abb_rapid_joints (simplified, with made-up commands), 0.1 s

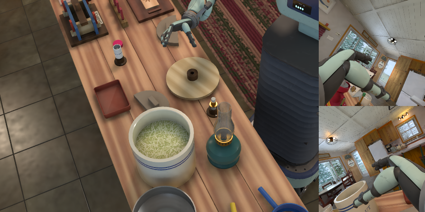R joints -16 41 8 137 6 -19 117, 431 -284 274, 70 71 -12, 70 -64 31, 81, tips 13 -10 103, 18 89 104, 3 89 105. L joints 2 53 -10 142 128 51 -45, 464 265 338, 81 -58 2, -52 -74 -41, 81, tips 13 10 103, 18 -89 104, 3 -89 105. Torso joints 242. Base. Camera 1182 441 1367, -38 -45 -81, -66 75 -10
T_ROB_R: MoveAbsJ [-16.1,41.1,8.2,137.3,6.1,-18.6,117.1], v10, fine, tool0;
T_ROB_R: g_MoveTo 80.6;
T_ROB_R: Set_thumb [12.6,-10.1,103.4];
T_ROB_R: Set_index [17.8,88.6,104.4];
T_ROB_R: Set_middle [3.4,89.5,105.3];
T_ROB_L: MoveAbsJ [1.6,53.0,-9.6,141.8,127.7,51.3,-44.8], v10, fine, tool0;
T_ROB_L: g_MoveTo 80.6;
T_ROB_L: Set_thumb [12.7,10.1,103.4];
T_ROB_L: Set_index [17.8,-88.6,104.4];
T_ROB_L: Set_middle [3.4,-89.4,105.3];
Set_torso [242.3];
Set_base [0.0,0.0,0.0];

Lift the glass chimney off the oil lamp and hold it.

T_ROB_R: MoveAbsJ [-15.9,44.4,7.8,138.1,8.1,-21.3,117.8], v150, fine, tool0;
T_ROB_R: g_MoveTo 77.5;
T_ROB_R: Set_thumb [12.6,-5.3,104.3];
T_ROB_R: Set_index [17.8,84.0,105.3];
T_ROB_R: Set_middle [3.4,84.6,105.3];
T_ROB_L: MoveAbsJ [3.9,52.4,-10.7,143.0,132.2,54.7,-51.7], v100, fine, tool0;
T_ROB_L: g_MoveTo 77.4;
T_ROB_L: Set_thumb [12.7,5.3,104.3];
T_ROB_L: Set_index [17.8,-84.0,105.3];
T_ROB_L: Set_middle [3.4,-84.5,105.3];
Set_base [-0.2,0.0,0.0];
